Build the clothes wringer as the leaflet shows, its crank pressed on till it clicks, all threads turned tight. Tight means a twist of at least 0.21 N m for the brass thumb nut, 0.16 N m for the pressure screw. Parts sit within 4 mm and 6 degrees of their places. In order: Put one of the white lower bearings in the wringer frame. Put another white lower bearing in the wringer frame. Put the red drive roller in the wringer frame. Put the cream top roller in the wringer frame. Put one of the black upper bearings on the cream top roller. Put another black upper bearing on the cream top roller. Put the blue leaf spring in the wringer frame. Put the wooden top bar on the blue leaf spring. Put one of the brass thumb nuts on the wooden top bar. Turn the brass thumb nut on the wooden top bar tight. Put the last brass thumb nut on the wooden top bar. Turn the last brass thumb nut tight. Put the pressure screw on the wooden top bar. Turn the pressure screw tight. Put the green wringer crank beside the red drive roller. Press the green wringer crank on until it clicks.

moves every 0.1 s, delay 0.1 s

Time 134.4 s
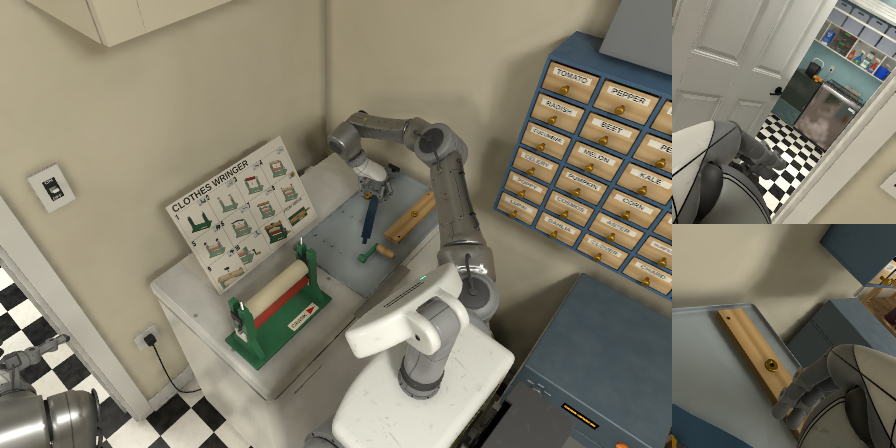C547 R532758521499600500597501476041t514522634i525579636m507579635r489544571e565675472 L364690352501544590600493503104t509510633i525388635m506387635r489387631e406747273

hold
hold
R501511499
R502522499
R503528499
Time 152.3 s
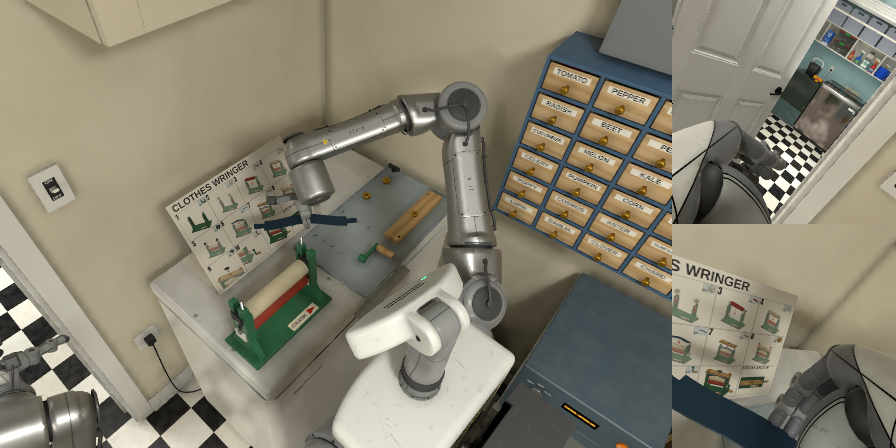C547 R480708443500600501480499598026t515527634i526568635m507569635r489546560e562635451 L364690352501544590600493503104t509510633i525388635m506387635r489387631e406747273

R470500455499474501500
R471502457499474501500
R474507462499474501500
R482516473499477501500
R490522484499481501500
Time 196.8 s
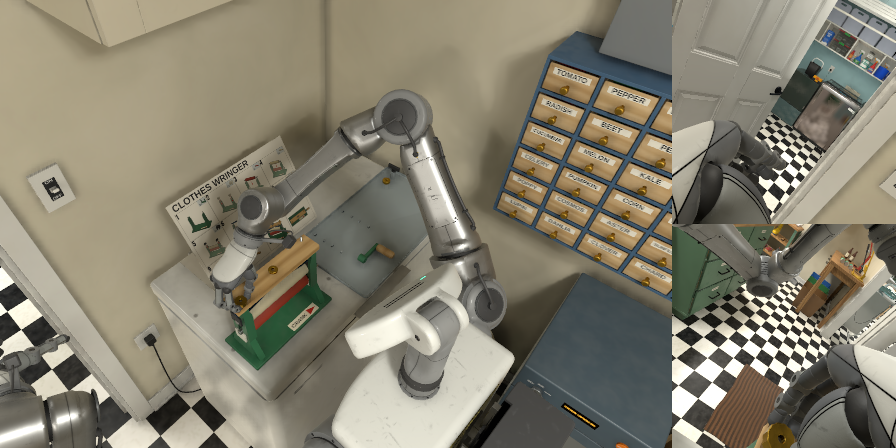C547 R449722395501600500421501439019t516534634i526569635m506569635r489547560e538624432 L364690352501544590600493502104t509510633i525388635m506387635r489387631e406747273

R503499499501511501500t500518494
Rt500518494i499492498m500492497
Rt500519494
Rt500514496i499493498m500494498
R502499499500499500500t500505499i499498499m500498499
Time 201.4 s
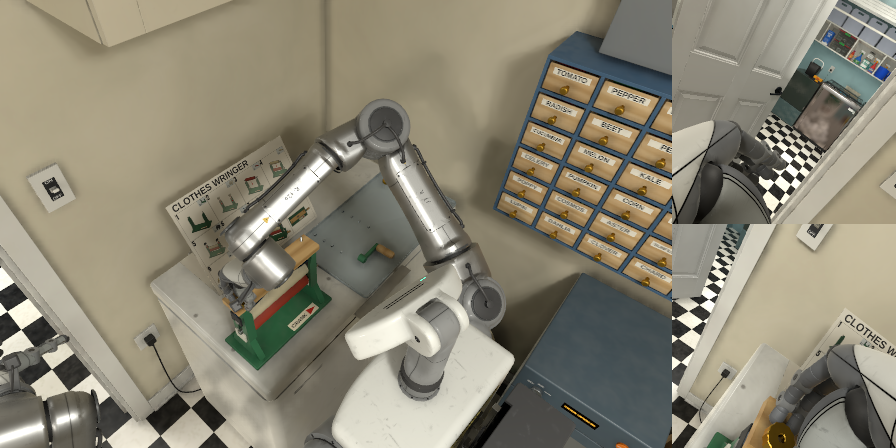C547 R449722395500600499430501572024t515530634i526571635m506571635r489544571e522634433 L364690352501544590600493502104t509510633i525388635m506387635r489387631e406747273

R501499499501535500500t500507498m500497499
R501499499501547500500t502524492i498489497m500490496r500500498e468497463
R501499499501553499500t504538483i497482493m499482492r500500497
R501499500501554499500t504538482i497481492m499481491r500500497
R501499501500553500500t504536483i497480492r500500497e473515478
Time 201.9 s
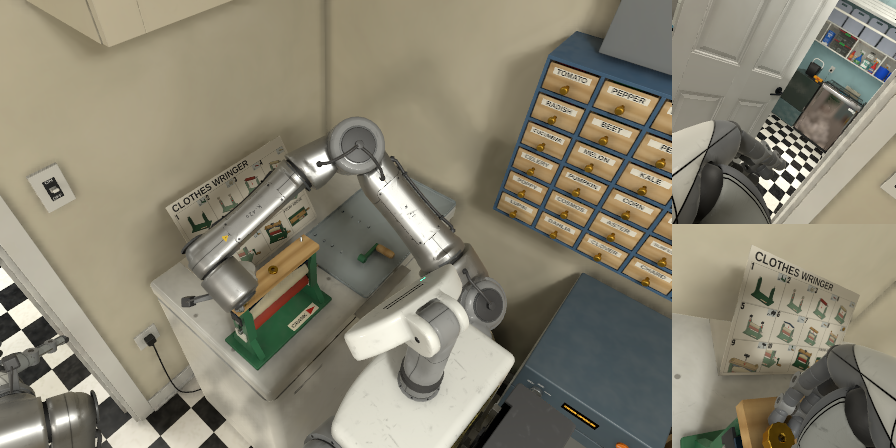C547 R449722394500600500509500600017t516535633i526568635m505568634r489544568e508635417 L364690352501544590600493503104t509510633i525388635m506387635r489387631e406747273

R501499502500554500500t503533485i497482493m500484492r500500497
R501499502501554499500t502529488i497484494m501486494r500500497
R502499502500554499500t502525491i497487496m501489496r500501497
R502499502500553500500t501520493i498490497m501491497r500501497e488519505
R502499502500553500500t500516495i498491498m500493497r500501497
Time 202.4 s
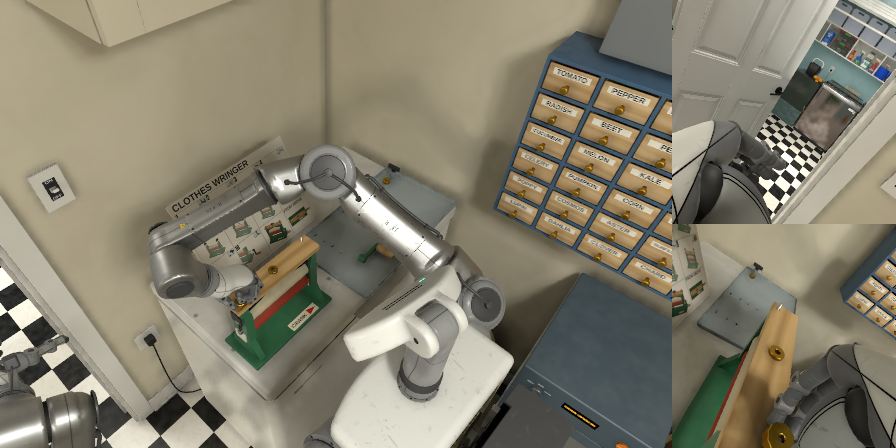C547 R448722395500600500589500545018t516534633i526568635m507568635r489545564e499644414 L364690352501544590600493503104t509510633i525388635m506387635r489387631e406747273

R502499502500553500500t500513496i498493498m500494498r500501497
R503499502500554500500t500511497i498494498m500495498e504512522
R503499502500554500500t500510497m500496498r500501498
R503499501500554500500t500511497m500495498r500501499
R503499501499554500500t500515496i499492498m500494498e524497529
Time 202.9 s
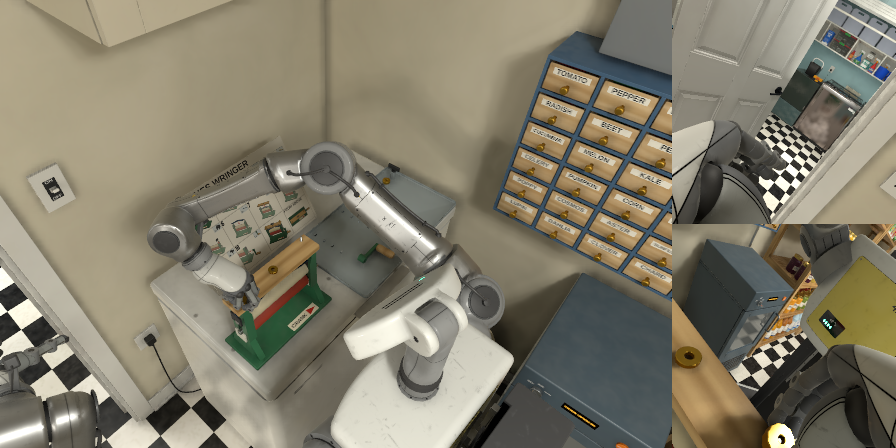C547 R448722395501600501585500447019t516533634i526568635m506568635r489546560e503648426 L364690352501544590600493502104t509510633i525388635m506387635r489387631e406747273

R504499501499554501500t501519494i498490497m500492497
R504498501499554501500t501521493m500491497
R504498501499554501500t501520494e539484522
R504498500499554501500t500519494m500492497e540480515
R504498500499554501500t500518494i498491497e540479510
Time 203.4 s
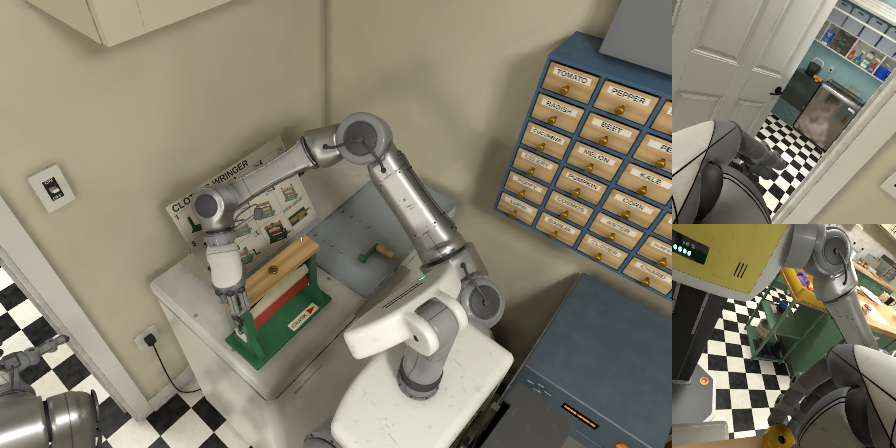C547 R449722395501600501500501400018t516533634i526568635m506568635r489546560e523639438 L364690352501544590600493502104t509510633i525388635m506387635r489387631e406747273

R504499500499554501500t500517494i498492497m500494497
R503499499500554501500t500515496i499493498
R503498498500554500500t500514496m500494498
R503498498500550501500t500518494i498491497m500493497
R503499499500531501500t500518494i498491497m500492497
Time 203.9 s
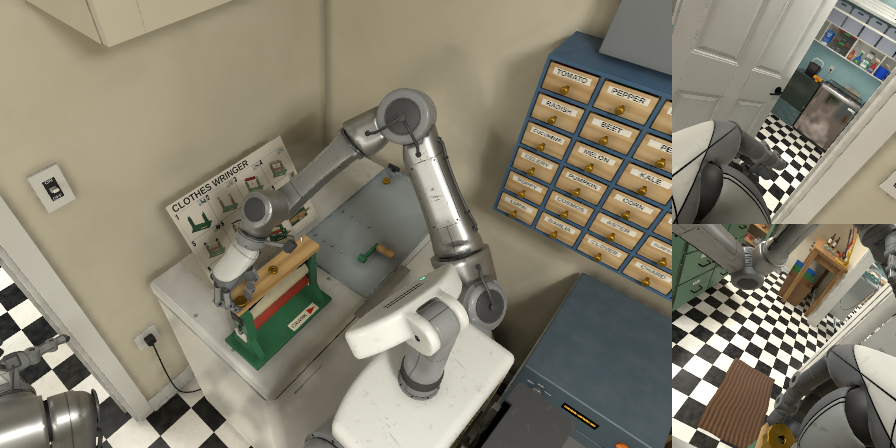C547 R449722395501600499416501446019t516533634i526568635m506568635r489546560e538624432 L364690352501544590600493502104t509510633i525388635m506387635r489387631e406747273

R503499499501511501500t500517494
Rt500516495
Rt500517495m501493497
Rt500513496i499493498m501494498
R503498499500499500500t500504499i500498499m500498499
R503498499500496500500t500499500i500501500m499500500
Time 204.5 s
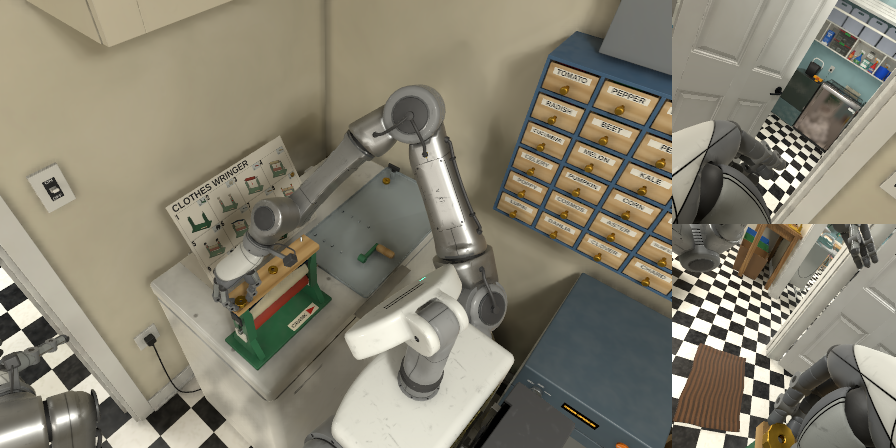C547 R449722395501600500411501455019t516534634i526568635m506568635r489546560e539622429 L364690352501544590600493502104t509510633i525388635m506387635r489387631e406747273

R503499499500488501500m499500500
R502499499500478501500t500499500i499500500m500501500
R502499500499464500500t500499500i500501500
R501499501499453500500t500497500i500503500m501503500
R500500502499448500500m500502499
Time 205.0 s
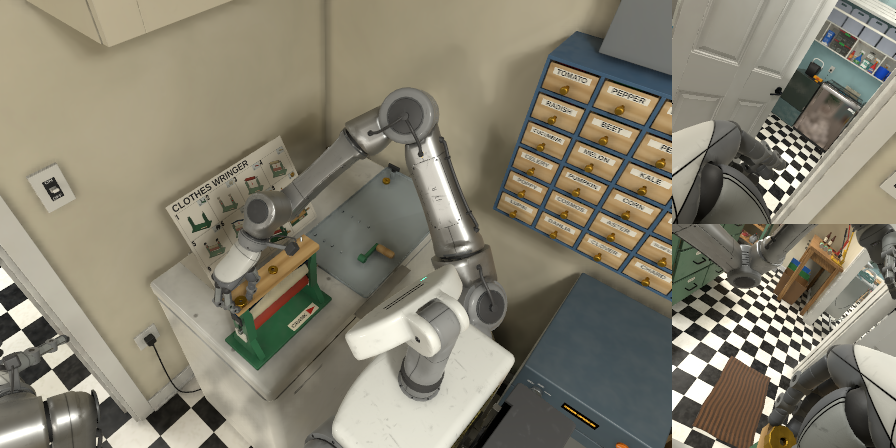C547 R449722395500600500438500421023t515531634i526570635m506571635r489546560e535631438 L364690352501544590600493503104t509510633i525388635m506387635r489387631e406747273

R500500501499446500500t500498500
R500500501500446500500i500501500m500501500r500499504e456526494
R501499500500446499500t500499500i500501500m501501501r500497506
R501499499500447499500t500499500r500498508
R501500500500447499500t500499500i500501500r500499506e457520475
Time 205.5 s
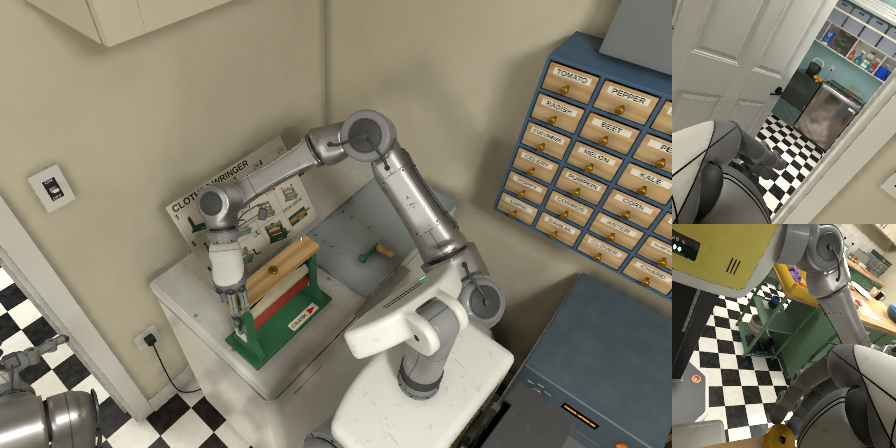C547 R449722395500600500535500406029t515529634i526573635m506574635r489544565e514645436 L364690352501544590600493503104t509510633i525388635m506387635r489387631e406747273

R501500500500446499500r500500505
R501500499501446500500
R500500498501447500500e473506467
R501499498501447500500
R502499498501446500500
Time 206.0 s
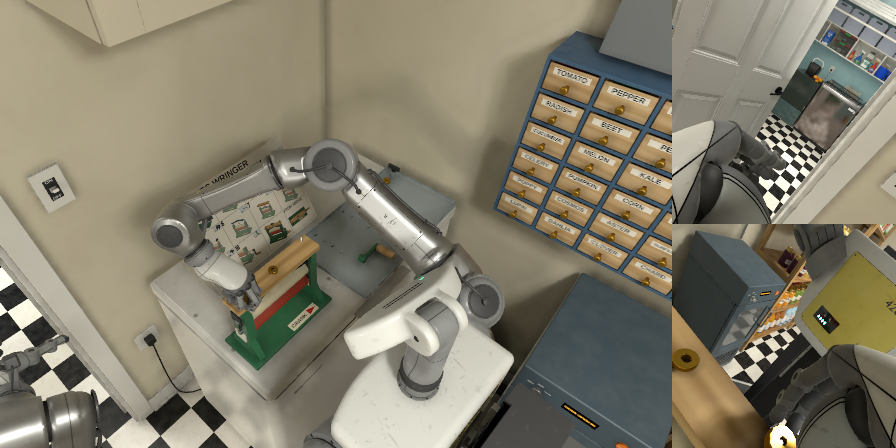C547 R449722395500600498598500480030t515528634i526574635m507574635r489544571e499649421 L364690352501544590600493503104t509510633i525388635m506387635r489387631e406747273

R501499499501446500500e493490476
R501499499501446500500
R502499498501446501500t500499500
R502499499501447501500e511481493
R502499500501447501500
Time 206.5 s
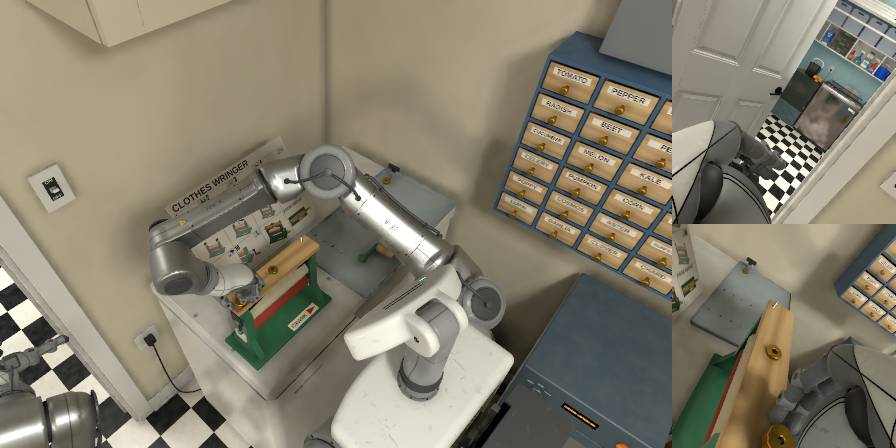C547 R449722395500600499568501573030t515528634i526574635m507574635r489544571e501640414 L364690352501544590600493502104t509510633i525388635m506387635r489387631e406747273

R502499499500446501500
R502499499500446501500
R502498499500446501500e526489521
R503499499500446501500
R503499499500446501500
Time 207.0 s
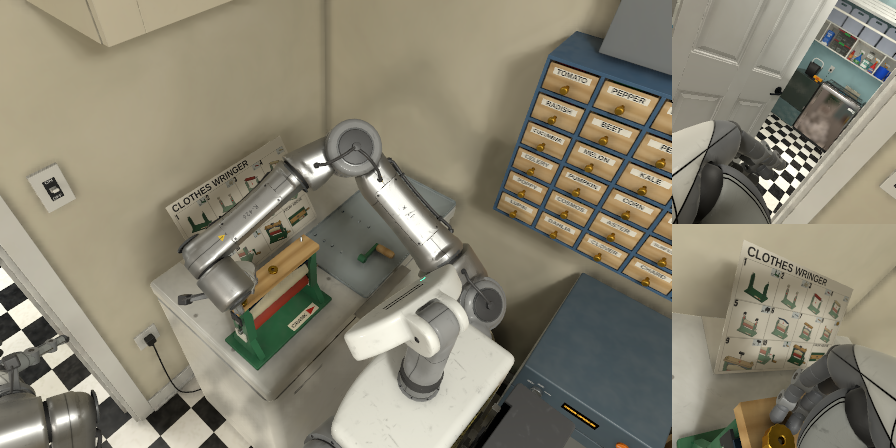C547 R449722395501600500473501596030t515527634i526574635m507574635r489544571e515634425 L364690352501544590600493502104t509510633i525388635m506387635r489387631e406747274

R503499500499450501500e532507539
R503499500499469501500
R502499500500488501500
hold
R501499498
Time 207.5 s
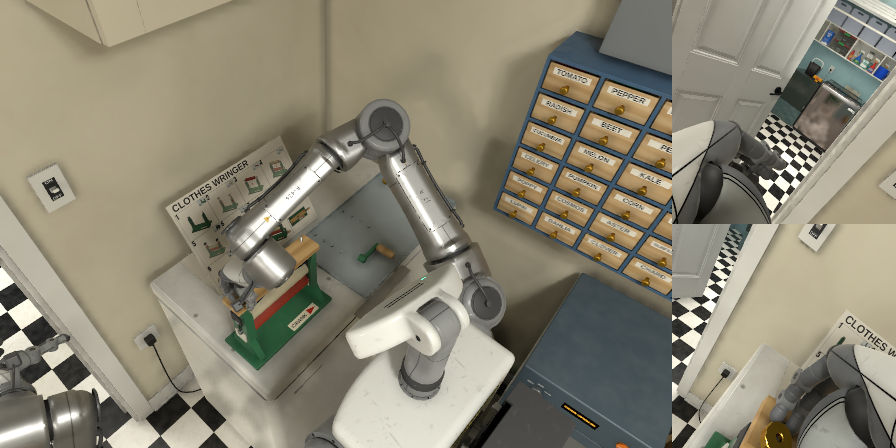C547 R449722395501600501424500565031t515527634i526574635m507574635r489544571e524635435 L364690352501544590600493502104t509510633i525388635m506387635r489387631e406747273

hold
hold
R502499501499501500500t500502500i500497500m500496500
R501499500499504500500t501504500i500496500m500495500
R501499499500512500500i500496500m500495500
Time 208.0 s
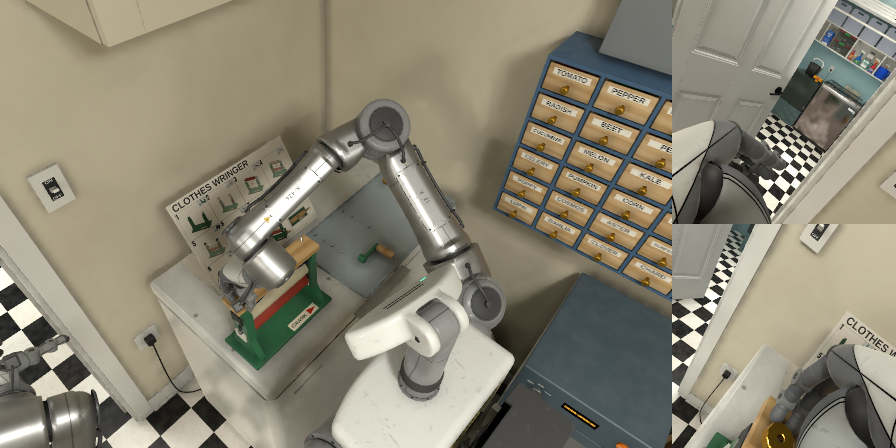C547 R449722395501600500425501566028t515528634i526573635m507572635r489544571e524635435 L364690352501544590600493502104t509510633i525388635m506387635r489387631e406747273

R501499499501521500500i500496500
R501499499500535500500t500503500m500499499
R501500499500548500500t500506499i499497499m500495498e469498465
R501500500501553499500t502523492i498489496m499488494r500500498
R501499500501554499500t504536484i497482493m499481491r500500497
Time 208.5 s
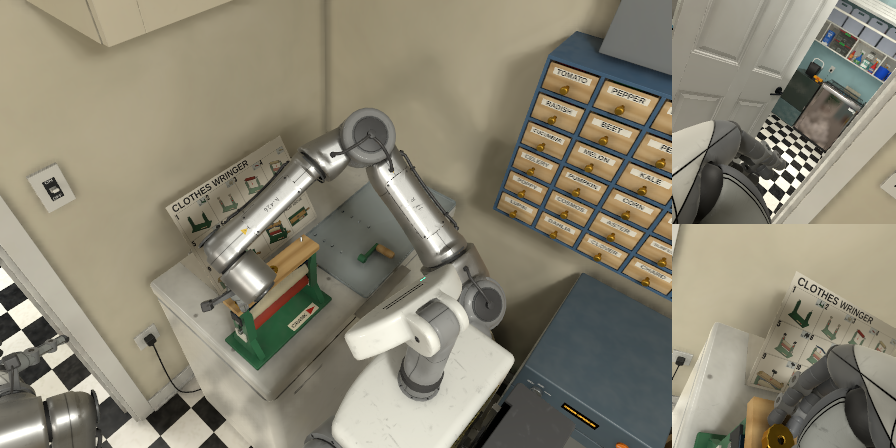C547 R449722395500600499478501598021t515532634i526569635m507569635r489544571e511634420 L364690352501544590600493503104t509510633i525388635m506387635r489387631e406747273

R501499500501554500500t504534486m499483493r500500497
R501499501501554500500t503531487r500500497
R501499501500553499500t503529488i497484494m500485494r500500497e479519491
R501499501500554499500t502525491i498487496m500488495r500500497
R502499502501554500500t501521493i498489497m500490496r500501497
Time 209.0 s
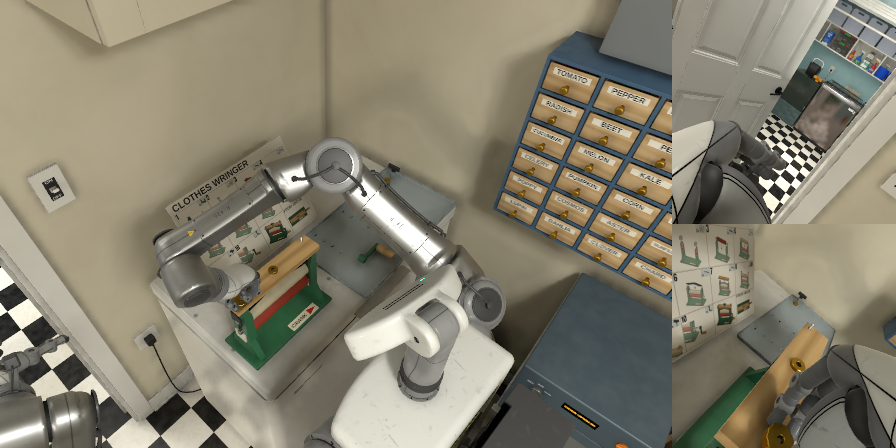C547 R449722395500600500572500570018t516534633i526568635m506567635r489544566e499643414 L364690352501544590600493503104t509510633i525388635m506387635r489387631e406747273

R502499502500554500500t501517495i498491498m500491497r500501497
R502499502500554500500t500513496i498493498m500493497r500501497e498516516
R502499502500554500500t500510497i499494498m500494498r500501497
R503499501500554500500t499508498i499496499m500496499
R503499502499554500500t499508498r500501499e518502528
